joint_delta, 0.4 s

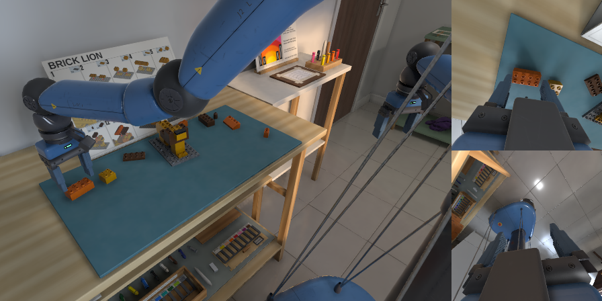R joints 12 -30 132 0 -102 0, 246 -251 92, 0 0 -100, -21 -98 0, 94. L joints 49 34 52 0 -86 -19, 438 627 54, 0 0 -100, 50 -86 0, 62. Torso joints 806. Camera -216 516 539, 74 -34 -58, -41 -91 2

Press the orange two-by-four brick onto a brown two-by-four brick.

L500502479500519500500
